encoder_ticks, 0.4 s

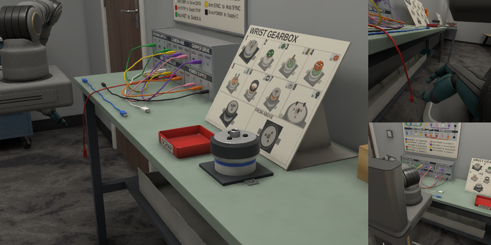R joints -62 80 30 97 113 -81 63, 183 247 705, 65 -1 -76, 0 -100 0, 15, tips 13 20 104, 13 59 105, 5 36 62. Torso joints 567. Base. Camera -45 -1523 1224, 35 89 -30, 93 -38 -4
1344,2953,2387,3150,3330,1122,2765,15,13,20,104,13,59,105,5,36,62,567,0,0,2048

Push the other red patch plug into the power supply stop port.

1302,3142,2333,2965,3282,1178,2748,15,12,20,104,13,58,105,5,37,62,568,0,0,2048
